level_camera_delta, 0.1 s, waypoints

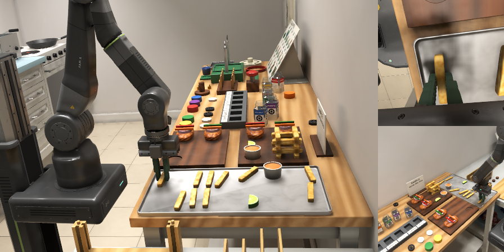R -130 557 1127, 0 100 0, 98 0 -18, 14. Base. Camera 580, -3 34 94, 100 9 0

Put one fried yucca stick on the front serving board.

R520469526500500500498 B500500500
